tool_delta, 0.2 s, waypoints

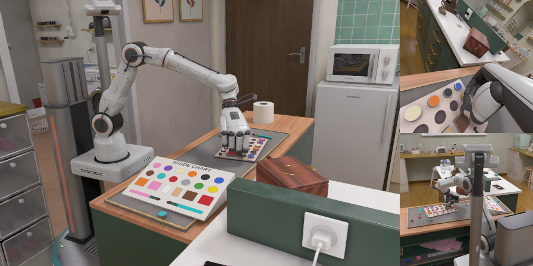R 145 515 1199, 2 100 0, 12 0 -99, 0, tips 24 56 153, 27 72 154, 10 61 97, -14 57 86, -30 57 78. Base. Camera 535, -1 33 95, 100 4 0

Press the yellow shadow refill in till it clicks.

R498498507501498500500t501506499i501495499m500500497r500501497l500501498 B500500500
